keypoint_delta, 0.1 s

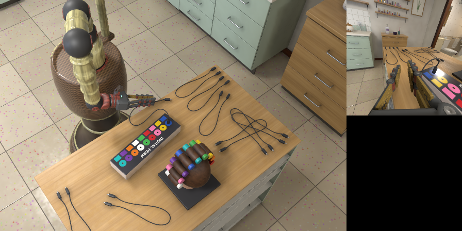R -79 1485 1087, 93 26 26, 30 -16 -94, 21. Base. Camera 2437, 2 83 56, 100 -2 0

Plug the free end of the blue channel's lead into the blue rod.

R509479504440549551469536572 B500500500
